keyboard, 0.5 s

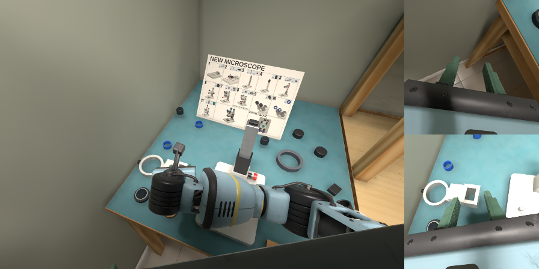R -71 514 331, 2 68 73, 100 -4 1, 47. L -268 639 65, -32 72 62, 85 -8 52, 46. Base. Head -8 47. Camera 647, 0 73 68, 100 0 0

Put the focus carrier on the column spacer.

R> a37 f32 s3 i7 e18 j1
